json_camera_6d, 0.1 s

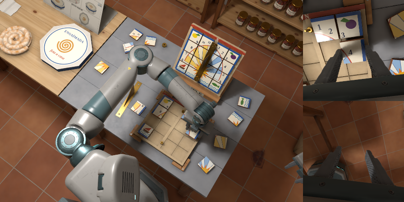R 629 322 1289, 0 38 93, 48 81 -33, 60. L 204 145 1398, -1 38 93, 82 54 -21, 57. Base. Camera 1407, 1 -38 -93
{"right": {"position": [0.629, 0.322, 1.289], "rotation": [0.878, -0.441, 0.184, 0.478, 0.814, -0.329], "gripper": 0.060}, "left": {"position": [0.204, 0.145, 1.398], "rotation": [0.574, -0.757, 0.313, 0.819, 0.536, -0.207], "gripper": 0.057}, "base": [0.000, 0.000, 0.000]}

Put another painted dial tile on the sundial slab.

{"right": {"position": [0.629, 0.322, 1.288], "rotation": [0.878, -0.442, 0.184, 0.478, 0.814, -0.329], "gripper": 0.060}, "left": {"position": [0.206, 0.145, 1.401], "rotation": [0.568, -0.762, 0.312, 0.823, 0.528, -0.211], "gripper": 0.047}, "base": [0.000, 0.000, 0.000]}
